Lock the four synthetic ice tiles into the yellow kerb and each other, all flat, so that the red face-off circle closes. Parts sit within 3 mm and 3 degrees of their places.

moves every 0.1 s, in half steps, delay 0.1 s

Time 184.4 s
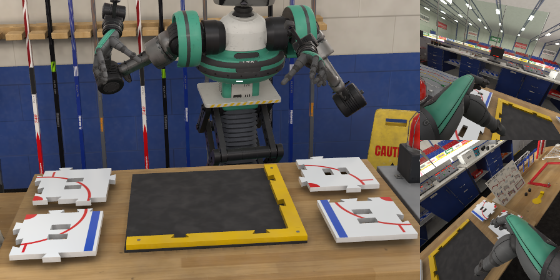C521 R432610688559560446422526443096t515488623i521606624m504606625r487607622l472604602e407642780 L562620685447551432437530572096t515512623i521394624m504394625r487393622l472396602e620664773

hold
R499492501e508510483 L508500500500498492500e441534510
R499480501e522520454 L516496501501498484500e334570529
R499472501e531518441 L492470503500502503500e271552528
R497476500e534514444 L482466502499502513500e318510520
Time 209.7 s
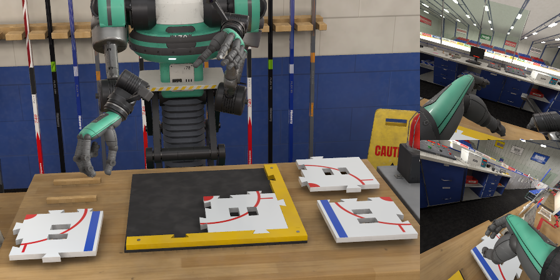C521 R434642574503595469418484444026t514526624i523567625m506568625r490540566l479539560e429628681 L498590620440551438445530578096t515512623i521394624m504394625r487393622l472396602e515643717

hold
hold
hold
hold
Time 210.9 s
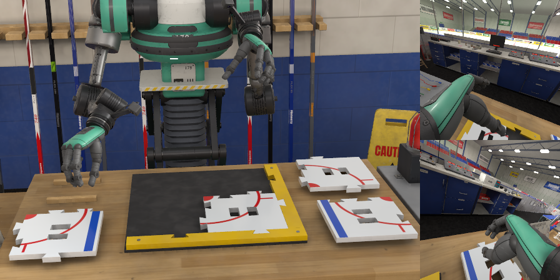C521 R422651579500590456444464425026t514526624i523567625m506568625r490540566l479539560e408638694 L521602625459570441429517569096t515512623i521394624m504394625r487393622l472396602e536644714

R452550518491460527500 L572558514526458475500
R455552515496460527500 L572560514524456475500
R462546511509466522500 L575562514521456478500
R469538506522474515500 L578564514515454481500
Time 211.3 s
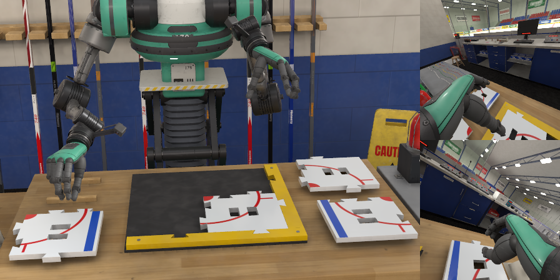C521 R412662582496587451477452415026t514526624i523567625m506568625r490540566l479539560e391638706 L538615629491585448414520547096t515512623i521394624m504394625r487393622l472396602e541644715

R476530502529478511500 L582570515508454489500e521508536
R480526500530480506500 L588572518504456496500e516508541
R482526502533482504500 L592572519503456500500e511508538
R482526502534482502500 L592568519500458500500
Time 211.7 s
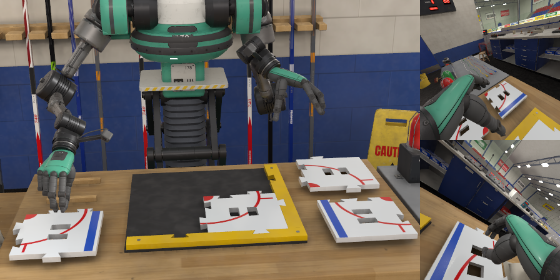C521 R407670584496595470494470405026t514526624i523567625m506568625r490540566l479539560e380630702 L558630632513588454404524518096t515512623i521394624m504394625r487393622l472396602e545646723

R483530500533482501500 L592564519499462501500
R486534500531484499500 L591558518497466503500
R492532500523488500500 L581546517499474504500
R494528500513492498500 L568532515499486504500e515498517
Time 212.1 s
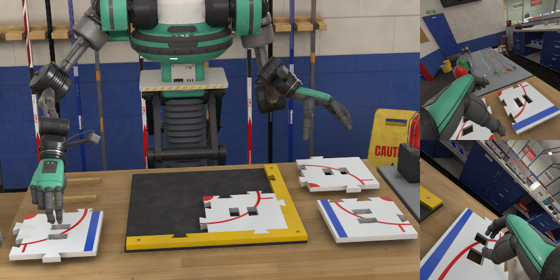C521 R403677585498600493506493400026t514526624i523567625m506568625r490540566l479539560e378623694 L578643637524587457403522491096t515512623i521394624m504394625r487393622l472396602e546647729

R496522502 L548518510497494503500e517498514
R499512501 L530508506
R500506500500500500500 L513502504
hold
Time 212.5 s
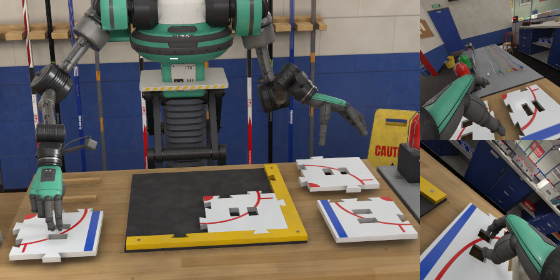C521 R403681585499600496509496400026t514526624i523567625m506568625r490540566l479539560e380623692 L587647639524587457403520487096t515512623i521394624m504394625r487393622l472396602e549647732

hold
hold
R501508501
R502518504499500499500
R502522504
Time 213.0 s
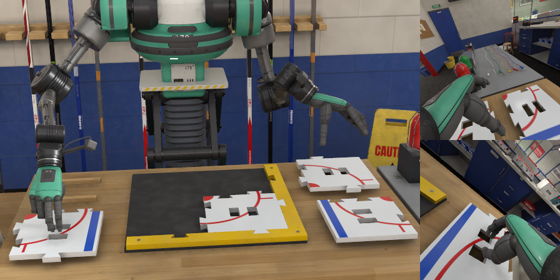C521 R403682585499600496509496400026t514526624i523567625m506568625r490540566l479539560e380623692 L588647639524587458403520487096t515512623i521394624m504394625r487393622l472396602e549647732

R499520501
R500518500
R500516500t501502500i500498500m500498500
R500510500t501504500m500499500
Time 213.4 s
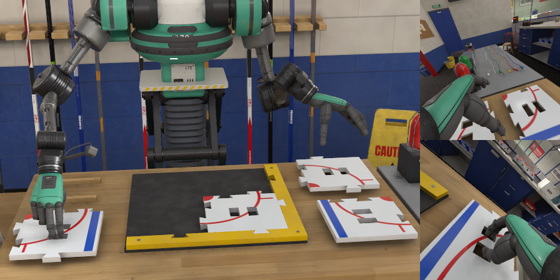C521 R403686585499600496509496400026t514526624i523567625m506568625r490540566l479539560e381624692 L587647639524587458403520487096t515512623i521394624m504394625r487393622l472396602e549647732

Rt502514496i499494498m500494498r500500498l500501498
Rt502523493i499489497m500490497r500500497l500500497
R500502500t503525491i499488497m500489496l501500497
Rt503525491i498487496m500489496r500500497l501500497
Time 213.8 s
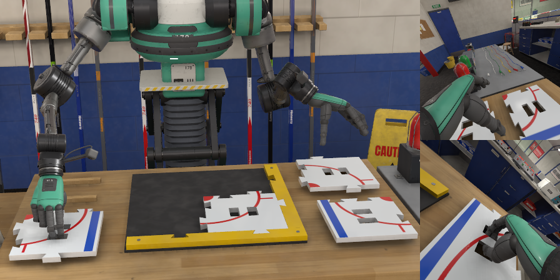C521 R403687585499600496509496400017t515531623i523564625m506564624r490540565l479539558e382624692 L587647639524587457403520487096t515512623i521394624m504394625r487393622l472396602e549647732

Rt503527489i498485495m499487495r500500497
Rr500500497l500500498
R500500500r500500497l500500498
R500496500l500500498
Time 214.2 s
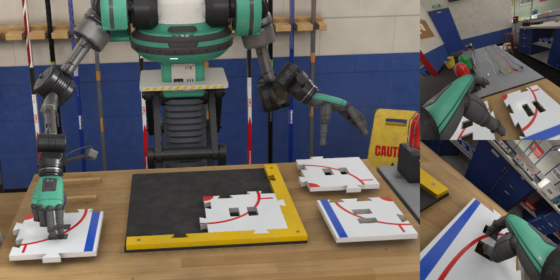C521 R403687585499600496509496400016t515532623i524563625m506563624r491540561l479539555e382624692 L587647639524587458403520487096t515512623i521394624m504394625r487393622l472396602e549647732

R500490500r500501497l500501498
R500482500
R500470500
R500466500r499501499l500501499
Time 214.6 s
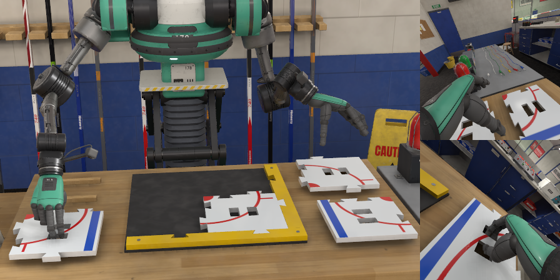C521 R403686585499600496509496400016t515532624i524563625m506563625r491541558l479540552e381624693 L587647638524587458403520487096t515512623i521394624m504394625r487393622l472396602e549647732

R500464500
R500470500
R500476500r500501499l500501499
hold
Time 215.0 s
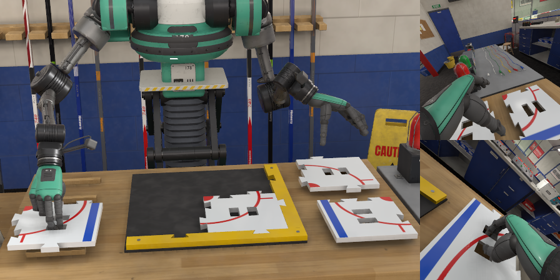C521 R403680585499600496509496400016t515532624i524563625m506563625r490541557l478541552e380623693 L587647639524587458403520487096t515512623i521394624m504394625r487393622l472396602e549647732

hold
hold
R511492508
R527488518500498500500
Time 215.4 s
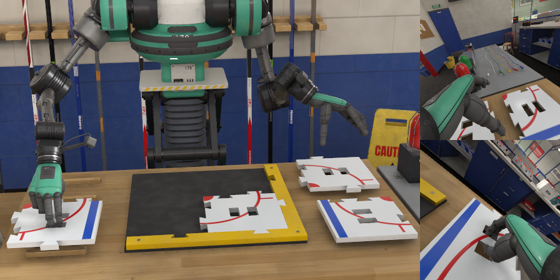C521 R403679585499600496509496400016t515532624i524563625m506563625r490542556l478542551e379623693 L587647639524587458403520487096t515512623i521394624m504394625r487393622l472396602e549647732

R549486536503492500500e488500516
R569486549503482500500e485500519
R586488560501472501500e486504523
R596490567501466501500e489506520
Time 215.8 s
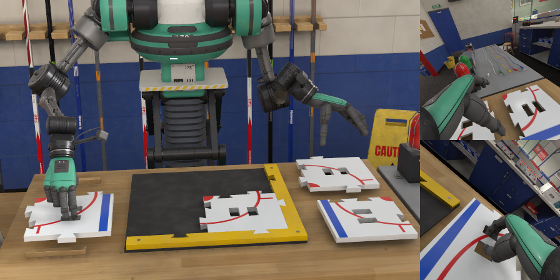C521 R413677592500600497515497401016t515532624i524563625m506563625r490542556l478542551e377623696 L587647638524587458403520487096t515512623i521394624m504394625r487393622l472396602e549647732

R599492570501462499500e493504516
R601496571501460499500e497504511
R599496570501458499500
R598496569501458499500
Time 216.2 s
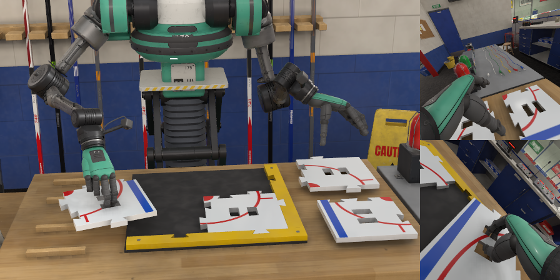C521 R434676607500600497541497409016t515532624i524563625m506563625r490542556l478542551e376624700 L587647639524587458403520487096t515512623i521394624m504394625r487393622l472396602e549646732

R598496569501458499500
R598498569503458500500
R598496569500458500500
R596496567501458499500
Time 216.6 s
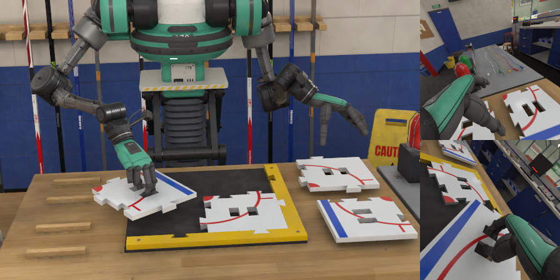C521 R455676621501600498567498426016t515532624i524563625m506563625r490542556l478542551e378626699 L587647639524587458403520487096t515512623i521394624m504394625r487393622l472396602e549646732

R596496567501458499500
R596496567501458499500
R596496564500458500500
R595496566500456500500
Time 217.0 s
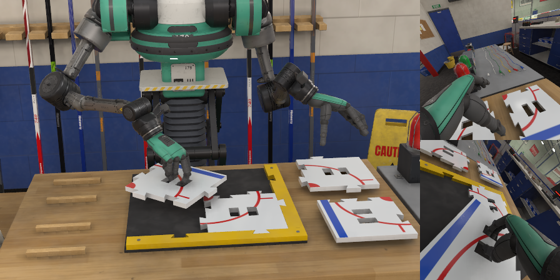C521 R476676636502600499587498451016t515532624i524563625m506563625r490542556l478542551e385630696 L587647639524587458403520487096t515512623i521394624m504394625r487393622l472396602e549646732

R595496566501456499500
R595498566501458499500
R590504562501460499500
R583510558501462499500
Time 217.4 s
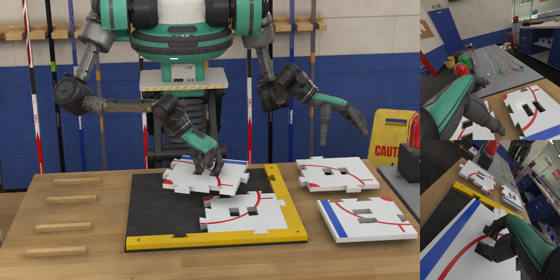C521 R497677650502600500598498482016t515532624i524563625m506563625r490542556l478542551e398632691 L587647639524587458403520487096t515512623i521394624m504394625r487393622l472396602e549646732

R568514548500468500500
R552516536500476500500
R530514521501486499500
R510512510500492497500
